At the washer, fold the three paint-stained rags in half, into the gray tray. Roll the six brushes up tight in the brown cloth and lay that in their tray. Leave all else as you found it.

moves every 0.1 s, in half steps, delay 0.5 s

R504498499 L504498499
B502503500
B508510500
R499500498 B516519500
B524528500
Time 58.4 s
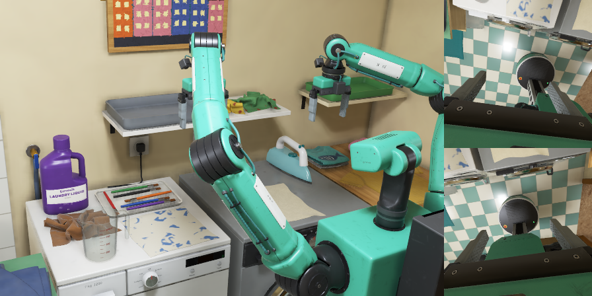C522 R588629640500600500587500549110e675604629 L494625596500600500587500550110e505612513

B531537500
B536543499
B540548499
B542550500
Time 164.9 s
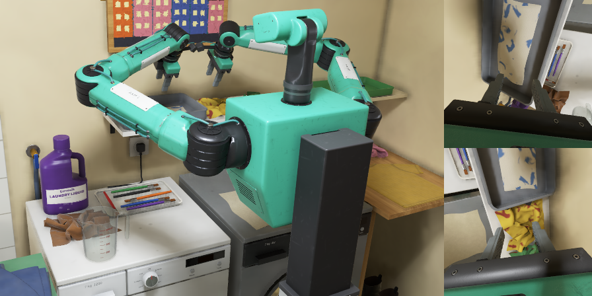C522 R499629736475587543457450575050e603595711 L454629710475586544543550425050e418602608

R494498494
hold
hold
hold
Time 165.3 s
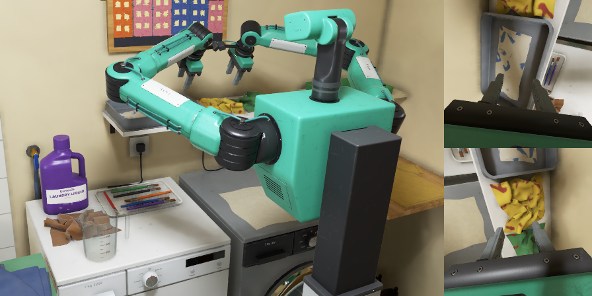C522 R514629742475587543457450575050e618594718 L469629716474586543542551425050e433603615

hold
hold
hold
hold
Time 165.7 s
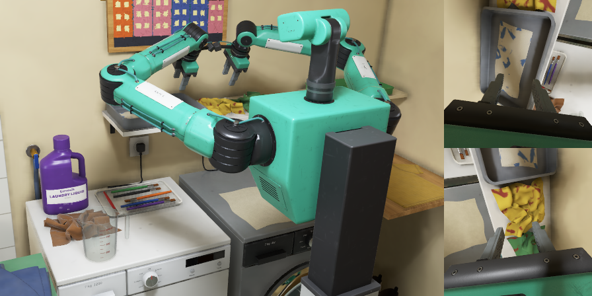C522 R511629741476587544457450575050e618595718 L466629715475586544543550425050e433603614

R511500501503500501500 L511500501
R520504504503498503503 L523504507503502501503
R535508510506496504500 L540508514508504504500
R545512515508496504500 L554512518510504505505
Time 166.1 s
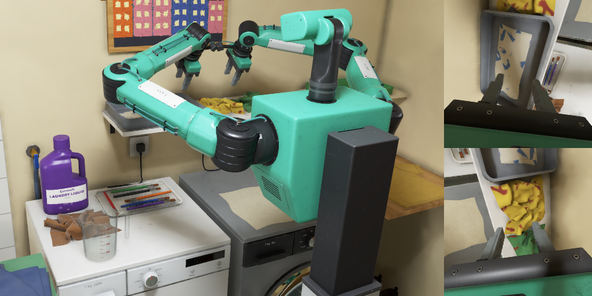C522 R513629741475587543457450575050e618595718 L467629715475586544543550425050e434603615

R557516520510496505500 L566516523510504505500
R564520522511494507505 L576518526510506505500
R568520522511494509500e581526497 L578518527513506506500e535504543
R566518521511494509500e578524494 L576518528513506506504e536504541
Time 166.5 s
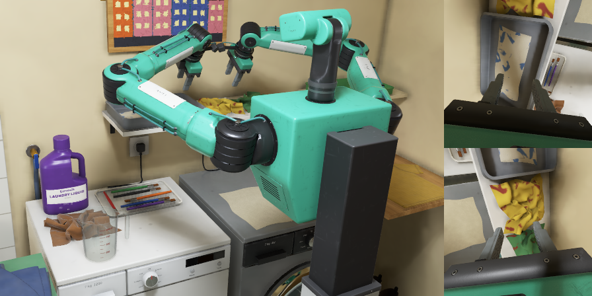C522 R515629742474586545457448574053e620595718 L470630716475586545542552425053e434603616

R559516519511496507500e569524493 L569516524512506505500e533508538
R547514514510496505500 L557514520509504503500e530510534
R532510509507496502500 L540510512507504502500e523506524
R520506504504498501503 L525506507505502503500
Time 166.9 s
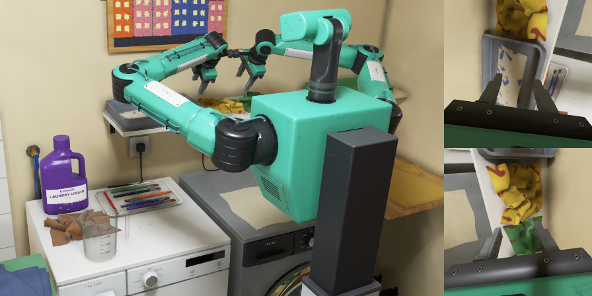C522 R527634747468581550457441568058e634600719 L484633722473581552537559428055e439604622

R509500501503500501500
L501500497
hold
hold
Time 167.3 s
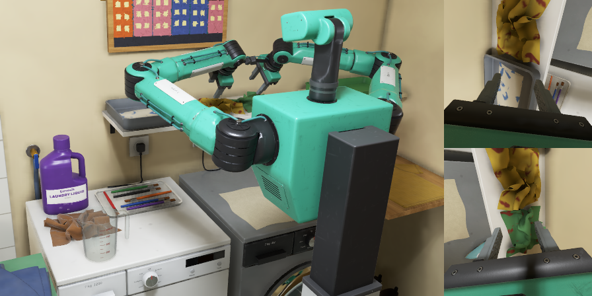C522 R538637751463575554458434562058e650604717 L498637728472575559532566432059e446605630

L501498496
hold
hold
hold
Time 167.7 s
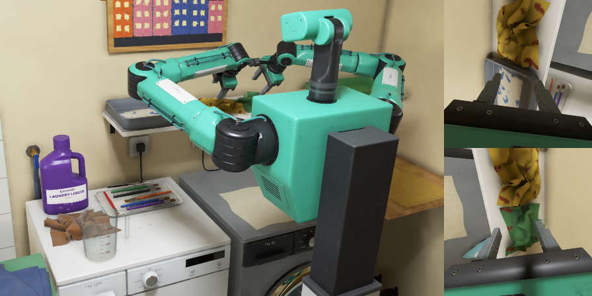C522 R540638752462574555458433561061e654606716 L500638729471574561531567433059e448605632

hold
hold
R497498497 L497498497
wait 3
R498506492503500503500 L500508494504500501503
R497520490508498506507 L502520493509502503509
R494540487513498508500 L504538492514504506500
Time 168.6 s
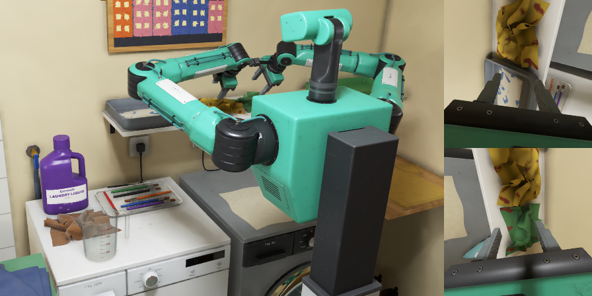C522 R540638752462574555458433561061e653606716 L500638729472574561531567433059e448605632

R493554483517498513513 L503552491521504508507
R491562480522496516500 L505564488525504511500
R491566478523496518506 L506566487526504510506
R491566478523496518500 L509566489526504510500
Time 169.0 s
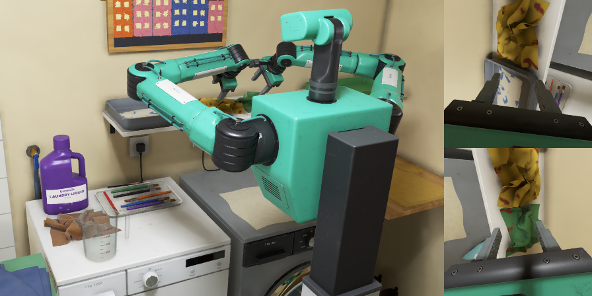C522 R540639751461573556459431560061e654606716 L500639728471573562531568434068e447606632

R489564480522496516504e501552504 L507566489526504510503e496550499
R487558487519496513500 L503560497521502508500e499544504
R484550495514498510500 L499550504514502506500
R481540506 L494540514508502504500
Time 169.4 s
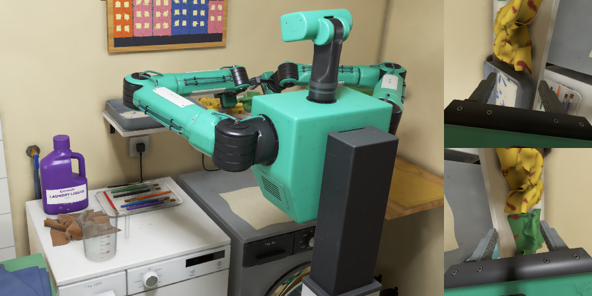C522 R538651748453560564465420549081e657614716 L501651727469560573524580445081e445613631

R480530515503500501500 L492530520
R480518521 L488518523
R480512521 L489510525
R480506521 L488504527
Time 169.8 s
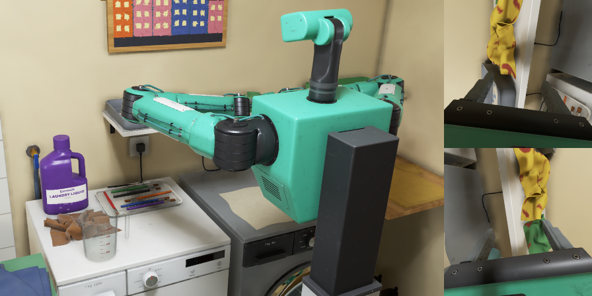C522 R536665745445545571473411536085e658626717 L502665726467545583517589459084e444623631

R480502521 L490500526502500499500
R482500523 L487498525
R483500520 L488498523e506494506
R486500515 L490498516e506494506
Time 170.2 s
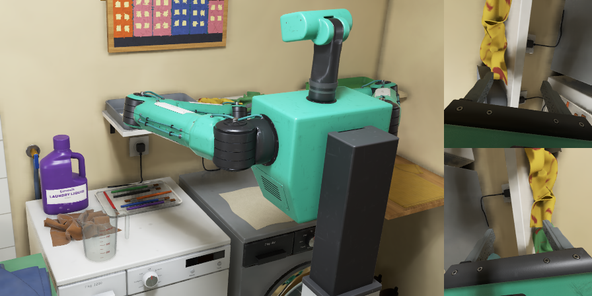C522 R532671749445543571474410534085e654631718 L500671731467543584516590460084e445628632

R490500507 L495498510
hold
R499498498
hold
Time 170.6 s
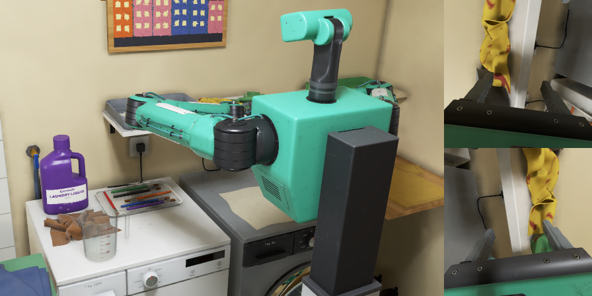C522 R528672755445543571474410534085e650632719 L498672737467542584516591461084e446629633

hold
hold
hold
L499502496
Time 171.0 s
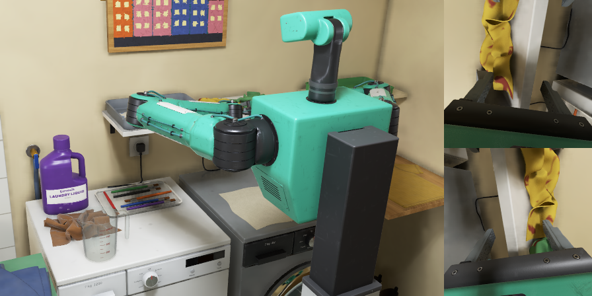C522 R526673757445543571474410534085e648632719 L497672740467542584516591461084e447628634

L499510496
L499516498
L499518498
L501514496
L501508496
L501504496
hold
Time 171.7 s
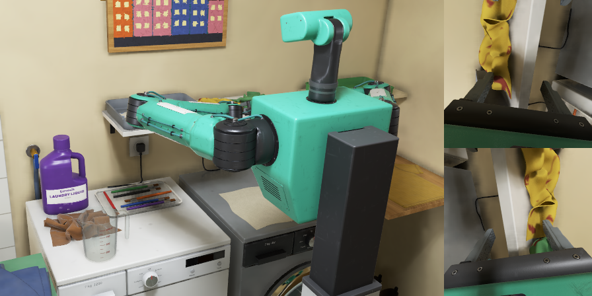C522 R526673757445543571474410534085e648632719 L497673740467542584516591461084e447629634

L499502498
hold
hold
L501498496
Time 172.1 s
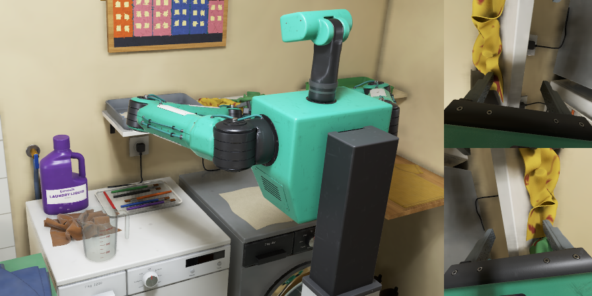C522 R526673757445543571474410534085e648632719 L497676740467542584516591461084e447631634

hold
hold
hold
L500498494
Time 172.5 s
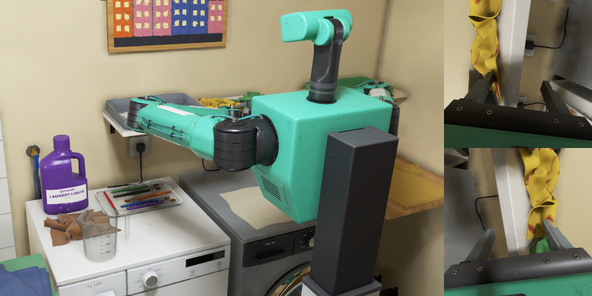C522 R526673757445543571474410534085e648632719 L497677740467542584516591461084e447632634

L503500489
L505502484
L507502483
L507502483
L507502481
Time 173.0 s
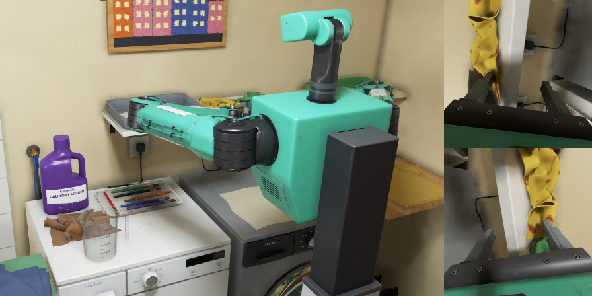C522 R526673757445543571474410534085e648632719 L497677740467542584516591461084e447632634

L507502481
L507502481
L507502481
L507502481
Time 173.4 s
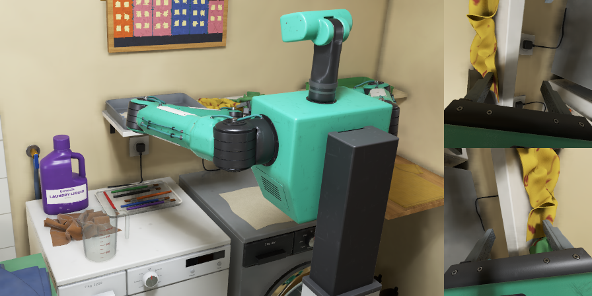C522 R526673757445543571474410534085e648632719 L498678737467542584516591461084e447633633

L507502483
L507502481
L507502481
L507502481
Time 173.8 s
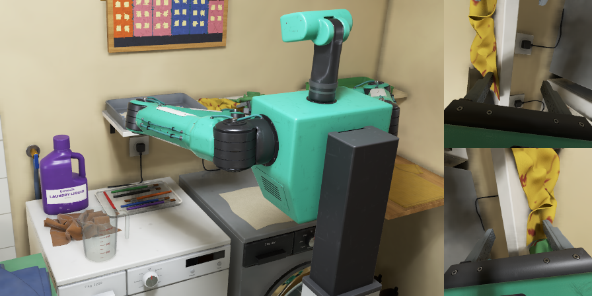C522 R526673757445543571474410534085e648632719 L500678734467542585516591461085e446633633

L504502486
L501502491
hold
hold
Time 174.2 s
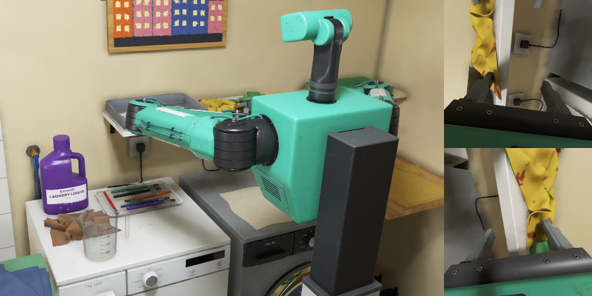C522 R526673757445543571474410534085e648632719 L501678731467542585516591461085e446634632

hold
hold
R501500497
R503504497
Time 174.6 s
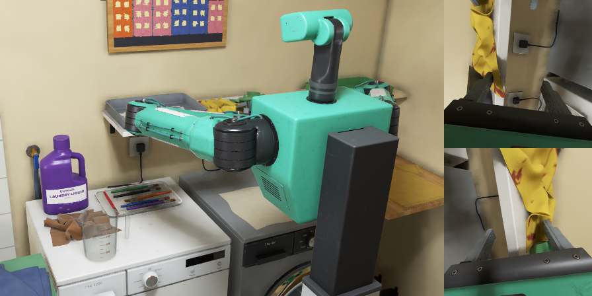C522 R526673757445543571474410534085e648632719 L502678729467542585516591461085e446634632

R506510494503500501500
R506514494
R507512496
R505508496
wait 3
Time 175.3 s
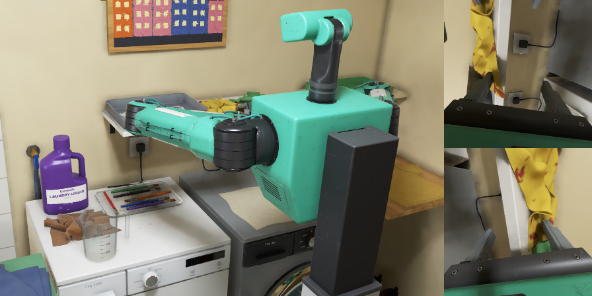C522 R527674757444542572474409533085e649633719 L502678729467542585516591461085e446634632

R499500498
R499504498
R499508496
R499508496
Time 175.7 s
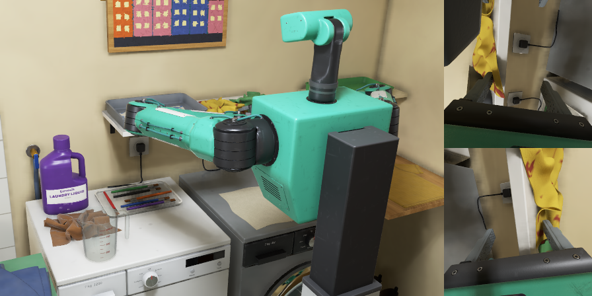C522 R528676756444542572474409533085e650635718 L502678729467542585516591461085e446634632

R499510496
hold
R499508496
R499506496
hold
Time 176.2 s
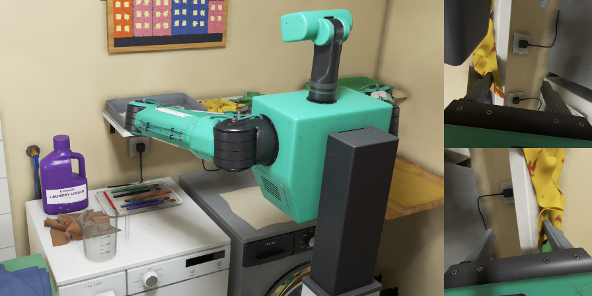C522 R528677756444541572475409533086e649635718 L502678729467542585516591461085e446634632

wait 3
R502506493
R505504488
R507504483
R508506480
R510504480
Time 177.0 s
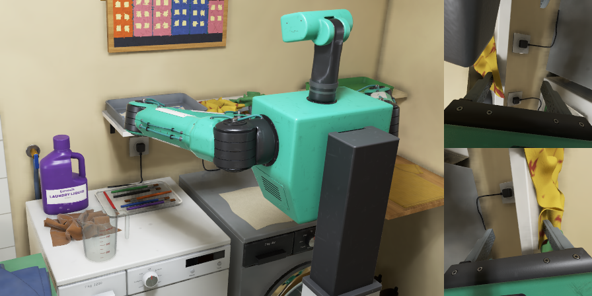C522 R528677756444540572475409532086e649636718 L502678729467542585516591461085e446634632

R511504482
R509504482
R509504482
R509504482
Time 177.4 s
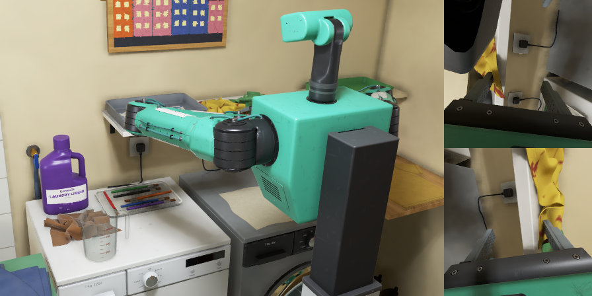C522 R529677755444541572475409532086e650636718 L502678729467542585516591462085e446634632

R508504480
R508504480
R509504482
R509504482
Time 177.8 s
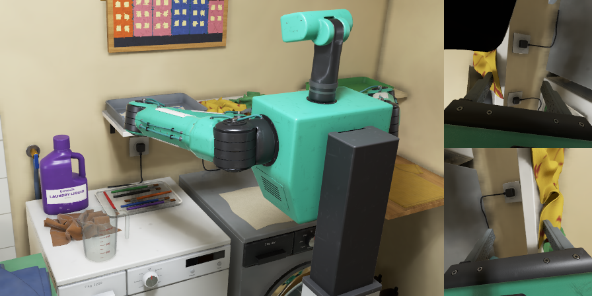C522 R531677751444541572475409532086e652636718 L502678729467542585516591461085e446634632

R509504482
R508504485
hold
hold
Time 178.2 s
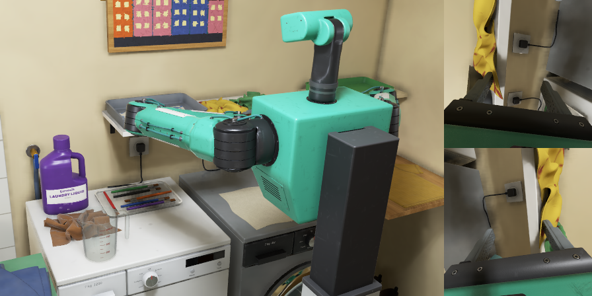C522 R532677748444541572475409532086e654637717 L502678729467542585516591461085e446634632

hold
R502504493 L498502494
R506504492 L499502492
R509504489497500497500 L500502487
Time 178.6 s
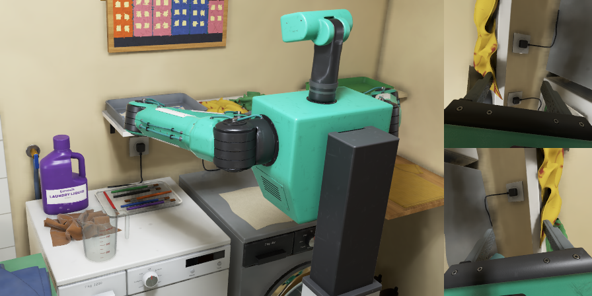C522 R534677746444541572475409532086e655637717 L502678729467542585516591461085e446634632

R510502486497500497493 L501500483497500499494
R509500489 L501498485
R506502492495500497487 L501500489496500499487
R499490498497500499500 L497492499498498501500
R496486501500500500488 L497486503500498500488
